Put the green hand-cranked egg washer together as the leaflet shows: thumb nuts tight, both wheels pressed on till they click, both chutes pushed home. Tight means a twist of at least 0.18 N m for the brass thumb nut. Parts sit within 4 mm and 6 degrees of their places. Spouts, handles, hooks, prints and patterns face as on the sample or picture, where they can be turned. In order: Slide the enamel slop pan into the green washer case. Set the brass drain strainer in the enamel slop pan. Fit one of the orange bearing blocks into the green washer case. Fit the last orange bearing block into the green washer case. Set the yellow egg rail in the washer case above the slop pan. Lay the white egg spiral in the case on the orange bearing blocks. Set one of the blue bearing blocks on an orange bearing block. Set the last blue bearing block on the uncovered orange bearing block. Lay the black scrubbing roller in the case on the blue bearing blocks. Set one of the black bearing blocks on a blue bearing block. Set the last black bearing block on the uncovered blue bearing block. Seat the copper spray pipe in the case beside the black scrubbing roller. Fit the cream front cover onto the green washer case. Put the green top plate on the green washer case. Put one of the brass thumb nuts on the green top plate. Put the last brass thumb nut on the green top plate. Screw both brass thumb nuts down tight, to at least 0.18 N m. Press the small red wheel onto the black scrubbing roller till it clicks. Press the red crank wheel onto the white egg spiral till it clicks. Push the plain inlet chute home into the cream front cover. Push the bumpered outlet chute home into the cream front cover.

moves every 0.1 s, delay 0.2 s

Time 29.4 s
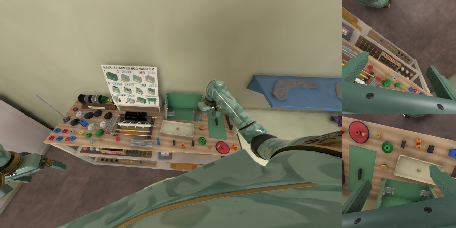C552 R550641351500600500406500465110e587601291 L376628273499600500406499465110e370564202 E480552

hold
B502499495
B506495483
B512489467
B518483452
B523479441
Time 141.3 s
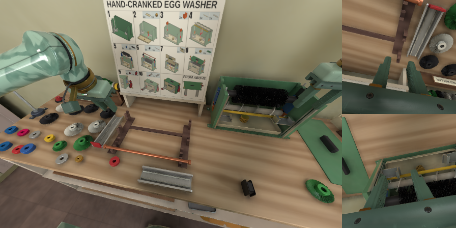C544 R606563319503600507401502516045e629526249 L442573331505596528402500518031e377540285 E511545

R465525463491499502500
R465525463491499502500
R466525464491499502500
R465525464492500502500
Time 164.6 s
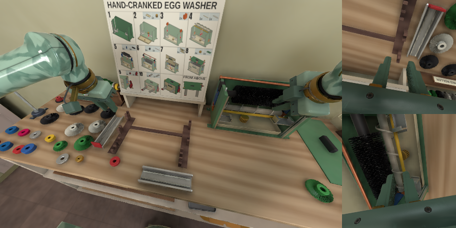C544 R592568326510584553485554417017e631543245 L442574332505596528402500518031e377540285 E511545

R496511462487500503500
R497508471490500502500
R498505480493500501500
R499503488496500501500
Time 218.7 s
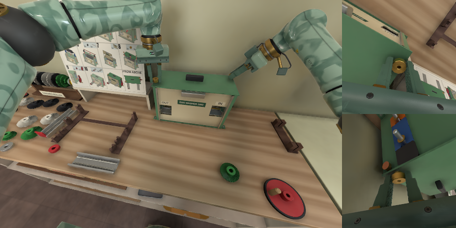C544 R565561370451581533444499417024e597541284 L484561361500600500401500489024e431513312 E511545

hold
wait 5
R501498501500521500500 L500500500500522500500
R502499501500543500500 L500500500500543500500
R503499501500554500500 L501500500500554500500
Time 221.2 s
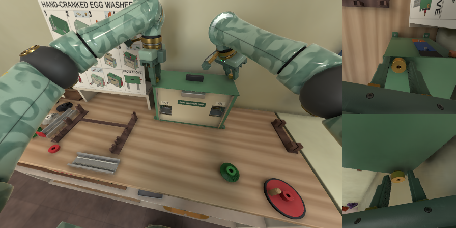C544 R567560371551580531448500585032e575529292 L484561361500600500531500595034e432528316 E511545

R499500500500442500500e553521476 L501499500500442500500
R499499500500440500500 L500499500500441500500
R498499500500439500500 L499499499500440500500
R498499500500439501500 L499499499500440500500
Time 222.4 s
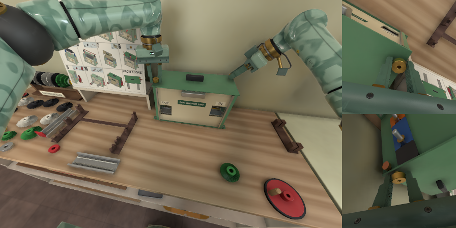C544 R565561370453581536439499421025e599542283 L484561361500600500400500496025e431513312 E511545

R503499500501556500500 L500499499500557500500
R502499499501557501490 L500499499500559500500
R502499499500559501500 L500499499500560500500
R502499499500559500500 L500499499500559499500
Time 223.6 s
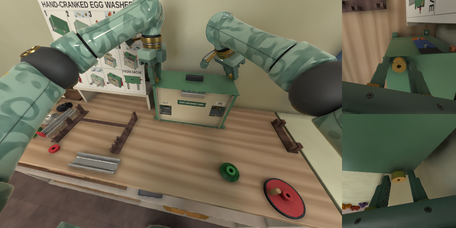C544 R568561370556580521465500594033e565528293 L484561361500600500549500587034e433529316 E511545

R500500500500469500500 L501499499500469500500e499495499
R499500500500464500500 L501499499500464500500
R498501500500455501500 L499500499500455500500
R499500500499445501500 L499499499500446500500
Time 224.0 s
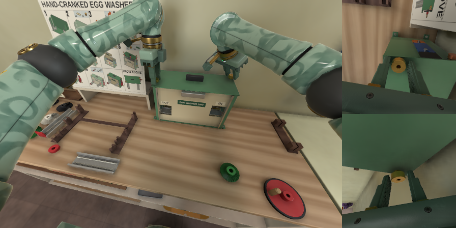C544 R567561371549580534444500583032e577529291 L484561361500600500526500596033e432528316 E511545

R499500499500441500500e550521476 L500498499500441500500
R498499499500440500500 L500499499500441500500
R498499500500441501500 L500499500500442500500
R498499500500442501500 L500499500500443500500
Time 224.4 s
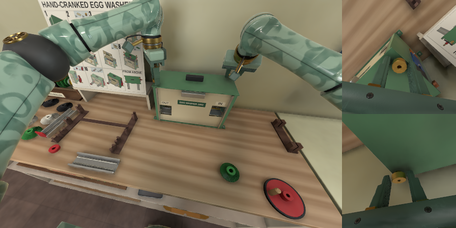C544 R566561371514581557402501522032e600536283 L484561361500600500453500588033e431522314 E511545

R499499499501444501500 L500499500499445500500
R498499499501446501485 L499499499499447500485
R498499499501463500500 L499499499500463500500
R501499500501485499500
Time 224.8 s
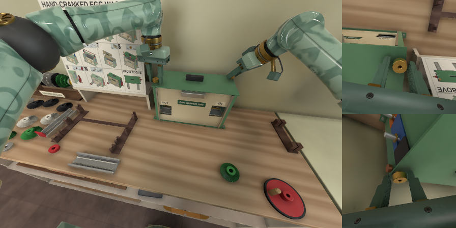C544 R566561371466581547419500442032e604542280 L484561361500600500403500524033e431515313 E511545

R501499501501513499500 L500499499500513500500
R502499501500537499500 L501499499500537500494
R503499501500551499500 L501499499500550500500
R503499501500555500500 L501499499500555500500
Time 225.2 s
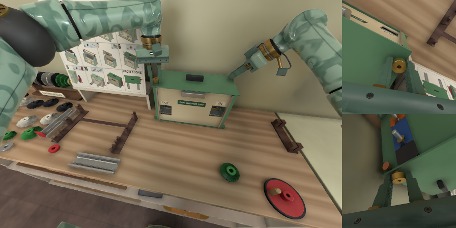C544 R565561370454581537436499423025e600542283 L484561361500600500400500499024e431514312 E511545

R503500500501557500500 L501499499500558499500
R502500500501559500500 L501499499500560499500
R502500500500560500500 L500499499500560499500
R502500500500559500500 L500499499500560499500
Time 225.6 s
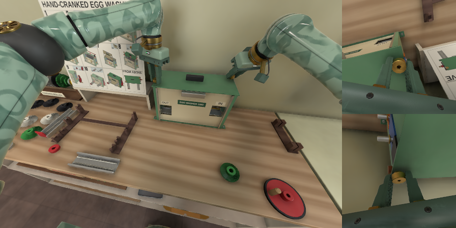C544 R566561371494581558400500490025e605539280 L484561361500600500428500570024e431520314 E511545

R502499499501555499500 L500499499500555500500
R502499499502545498500 L501499499500545500500
R501499500502538499500 L501499499500538500500
R501499500501533499510 L501499499500533500510
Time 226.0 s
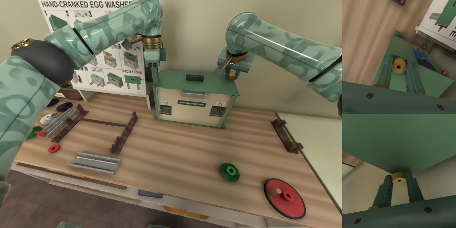C544 R567561370540582541428501569025e586529289 L484561361500600500506500600024e432526315 E511545

R500499500501521499506 L501499499500521499500
R499498499501509499500 L501500499500509499500
R501498499 L500500499
hold
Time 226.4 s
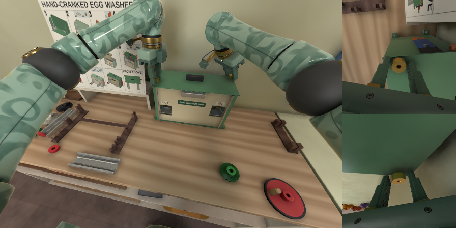C544 R567561370555581519466501594031e564527293 L484561361500600500550500587034e433530316 E511545

hold
hold
hold
hold
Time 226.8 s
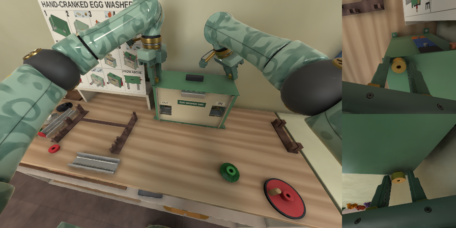C544 R567561370556580519468500595031e563527293 L484562361500600500552500586034e432530316 E511545

R500499500500486500500 L500499499500487501500
R500499500500473500500 L500499499500473501500
R501499499501467500500 L501499499500467500500
R500500500500462501500 L501499499500462500500
R498500501499452501500e556514480 L499499499500452500500
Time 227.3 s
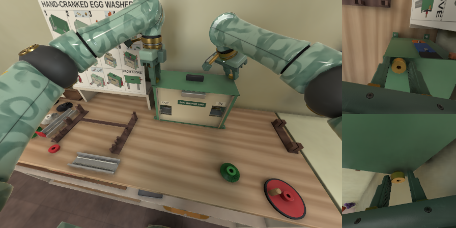C544 R567561371550580532445500584031e574528292 L484561361500600500529500596034e432528316 E511545

R499499500500444500500 L500498499500444500500
R499499499501441500500 L500498499500441500500
R498499499500440500500 L500499500500441500500
R498500500500441500500 L499500500500443500500
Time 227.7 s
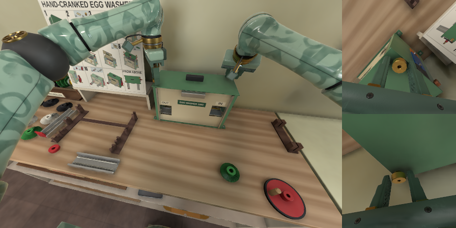C544 R567561371516581557404501526031e597534284 L484561361500600500457500590034e431523315 E511545

R498500500500443501500 L499500500500444500500
R499499499501444501500 L500499499500444500500
R498499498501450500486 L500499499500450500485
R498499498501469500500 L500499499500470500500
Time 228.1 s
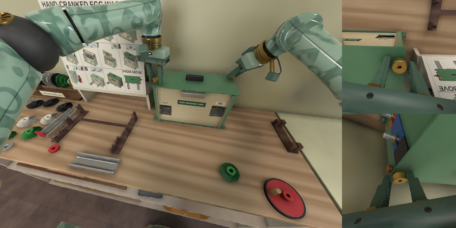C544 R566561371468581548417499445031e605542279 L484561361500600500404500528034e431516313 E511545

R501499500501493500500 L499499500500493500500
R501499501501521499500 L501499499500521500500
R502499501500542499492 L501499499500542500500
R502499501500552500500 L501499499500553499492
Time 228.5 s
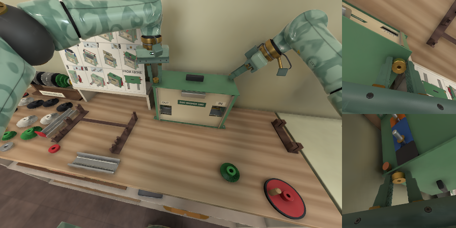C544 R566561370453581536438499421024e599541284 L484561361500600500400500496025e432512312 E511545

R502500501500555500500 L501499499500557499500
R502500501500557500500 L501499499500558500500
R502500500501559500500 L501499499500560500500
R502500500501559500500 L501499499500560500500
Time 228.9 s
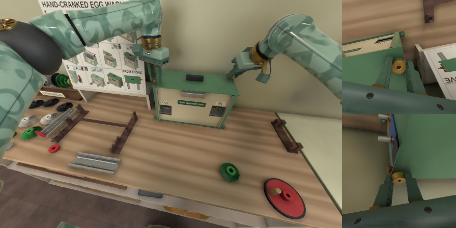C544 R566561371492581557401500486024e606540279 L484561361500600500425500566025e431518313 E511545

R502500500501559500500 L501499499500561499500
R502499500501553499500 L501499499500554499500
R502499500501543499500 L501499499500544500500
R501499500501536499500 L501499499500537500500
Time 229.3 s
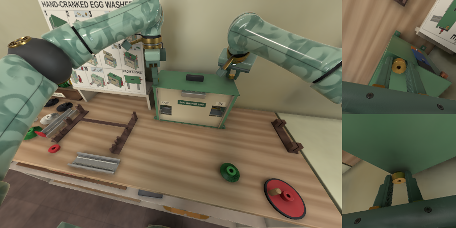C544 R567561370539581543425500566024e591530287 L484561361500600500502500600025e431525315 E511545

R501499500501530499510 L502499499500531500510
R501499500501517499508 L502499499500519500508
R500499500501501499500 L501500499500503500500
R501498501501484499500 L500500499500484500500
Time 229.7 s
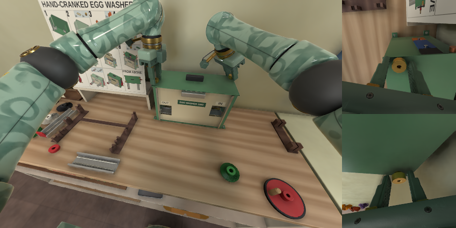C544 R567561370555581519466500594033e567527293 L484561361500600500549500587035e432529316 E511545

R500498500501472499500e552499491 L500499499500472500500
R500499499501467500500 L500498499500467500500
R500500500500458500500 L500499499500459500500e498492498
R499500501499448501500 L500499500500449500500
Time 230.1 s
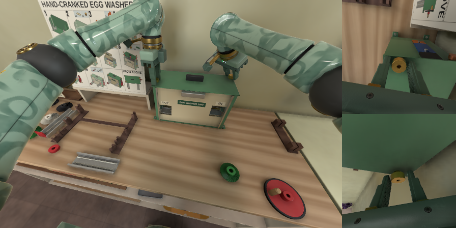C544 R567561371549580534443500582032e575527291 L484562361500600500525500597033e432528316 E511545

R499500500500442501500 L500499500500443500500
R498500499500440500500 L500499499500441500500
R498499499500441500500 L499499499500441500500
R498499500500442500500 L499499500500442500500
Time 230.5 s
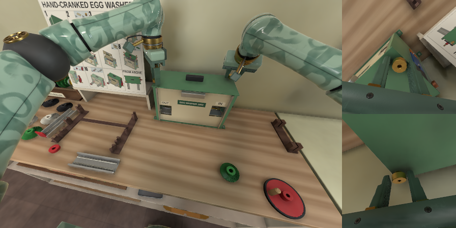C544 R567562371512581557402500520032e598534283 L484562361500600500452500588033e431523315 E511545

R499499500501443501500 L500499500500444500500
R498500499501444501500 L500499499499445500500
R498499498501455500485 L499499499500456500485
R498499499501475500500 L499499499500476500500
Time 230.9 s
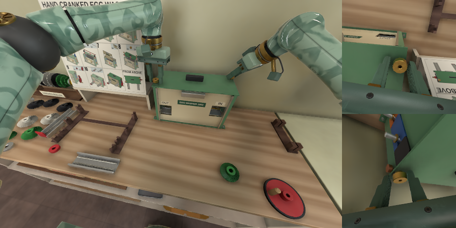C544 R566561371464581546420499440032e605542279 L484562361500600500402500522033e431516313 E511545

R501499501501502499500 L501500499500502499500
R502499501501530499500 L501500499500530500500
R503499501500549499500 L501500499500548500494
R503499500500556500490 L501500499500556499500
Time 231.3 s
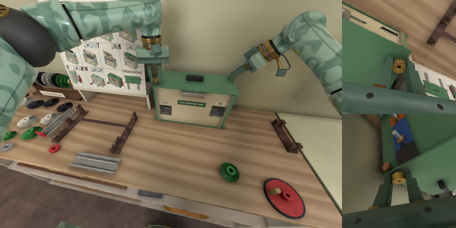C544 R565562371455581538435500424025e599541283 L484562361500600500400500501024e432513312 E511545

R503500500500557500500 L501500499500558499500
R503500499500558500500 L501500499500559499500
R502500499500558500500 L501500499500560500500
R502500499501559500500 L501500499500561499500
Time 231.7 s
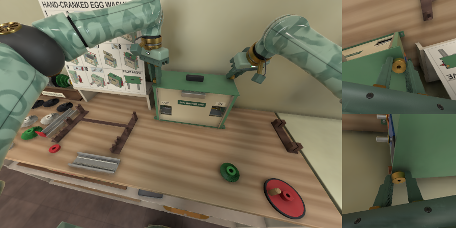C544 R566562371497581558400500495024e605539279 L484562361500600500431500572024e431519314 E511545

R502499499501557499500 L501500499500558499500
R501499499501548499500 L501500499500549499500
R501499499501539499500 L501500499500541500500
R500499499501534499510 L502500499500537500510
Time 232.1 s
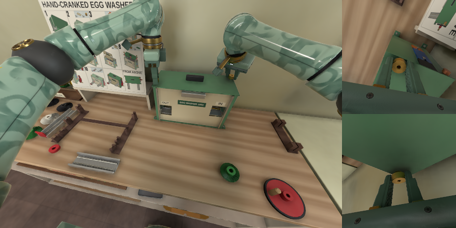C544 R567561371542581540431501572024e588529288 L484562361500600500508500600024e432526315 E511545

R500499499501525499508 L502500499500527500500
R499499499501511500500 L501500499500513500500
R500499500501493500500 L500499499500494500500
R500499500500477500500e544497494 L500498499500477500500
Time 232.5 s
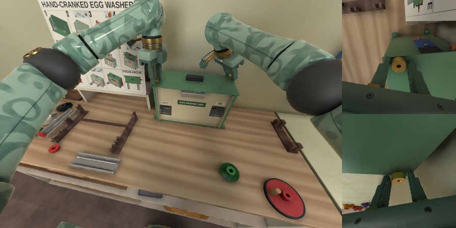C544 R567561370556581519467500594032e565527293 L484562361500600500550501586034e433530316 E511545

R501499500500468500500 L500499499500468500500
R500500500500463500500 L500499499500463500500
R498500500500453500500 L500499499500454500500
R498500500500444500500 L500499500500445500500
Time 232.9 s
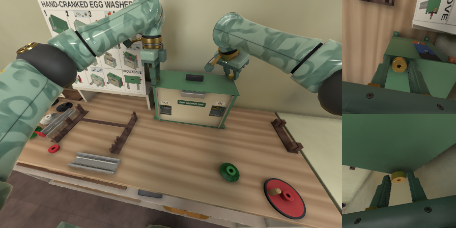C544 R567561371546581537438500578032e578526291 L484562361500600499519501598034e432527316 E511545

R499500500500440500500 L500499500500441500500
R499500500500440500500 L500499500500441500500
R498499500500441501500 L499499499500442500500
R498499499500443501500 L499499499500443500500
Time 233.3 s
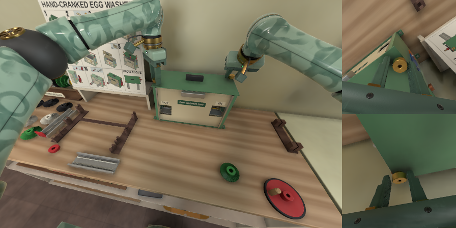C544 R566561371506581558400501509032e601534282 L484561361500600500442500582034e431521314 E511545

R498499499501444501500 L499499499500445500500
R498499499501447500483 L500499500499448500482
R498499499501464500500 L500499500499465500500
R501499500501486500500 L501499499500486500500
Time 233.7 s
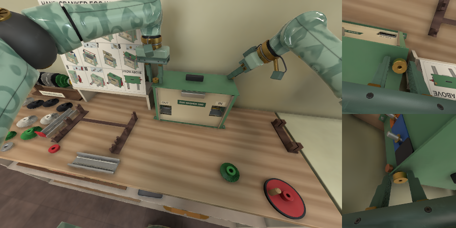C544 R566561371460581543426499432032e604541280 L484561361500600500401500512031e431515312 E511545

R500499500501497500500 L501499499500497500500
L501499499500500500500
hold
R501499500
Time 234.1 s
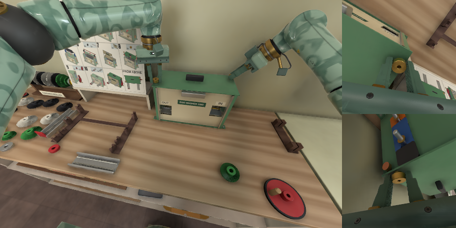C544 R565561370451581533444499417025e598540284 L484561361500600499401500489025e432512311 E511545

R501499500500503499500 L501499499500503500500
R502499501500520499500 L501499499500521500500
R502499501500541499500 L501499499500541500500
R503499501501552500500 L502499499500552499500
R503499501501554500500 L502499499500555499500
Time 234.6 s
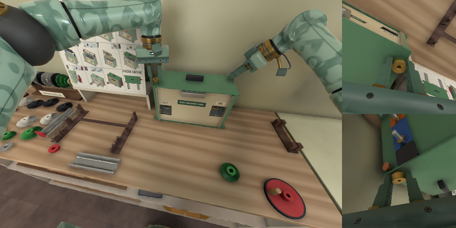C544 R566561371456581538435500424025e601541282 L484561361500600500400500501025e432513312 E511545

R503500500500554500500 L502499499500556499500
R503500500500554500500 L501499499500556499500
R502500499500553501500 L501499499500555499500
R502499499501554501500e457474521 L501499499500555499500
